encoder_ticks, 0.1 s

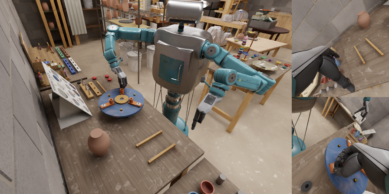R joints 103 61 -110 112 111 -45 -43, 434 -198 120, 0 -2 -100, 15 99 -2, 22, tips 15 27 124, 24 62 125, 6 65 126. L joints 36 75 -15 120 64 -77 34, 474 387 212, 0 -1 -100, -100 -1 0, 72, tips 15 12 123, 16 -106 124, 6 -44 74. Torso joints 287. Base. Camera 1003 504 706, -61 -51 -61, -66 75 3
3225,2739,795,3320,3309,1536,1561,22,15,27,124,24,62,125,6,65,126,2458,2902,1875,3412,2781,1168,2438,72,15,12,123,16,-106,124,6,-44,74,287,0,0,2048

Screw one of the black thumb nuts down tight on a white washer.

3285,2773,717,3413,3091,1635,1925,7,16,39,121,23,57,123,6,56,122,2461,2901,1874,3413,2781,1165,2438,72,16,11,124,16,-105,124,6,-44,75,287,0,0,2048
